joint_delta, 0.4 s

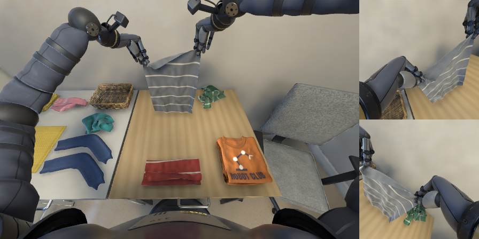R joints 131 26 -125 88 97 -40 52, 652 -72 1182, 14 14 -98, 96 23 17, 0, tips 15 41 125, 23 50 125, 4 48 126, -13 47 122, -27 49 110. L joints 77 42 -54 91 72 -67 35, 649 146 1141, 8 -37 -92, -96 22 -18, 0, tips 13 -43 125, 22 -50 126, 4 -51 126, -13 -47 122, -28 -49 110. Torso joints 703. Base. Head 0 52. Camera 125 0 1407, 61 0 -79, 0 -100 0

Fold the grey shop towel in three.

R497521497571424501582500t502523491i497488495m500493496r500500500l500500500 L461531498558486518528500t504478491i498513494m501507497r500500500l500500500 B500500500 E499500
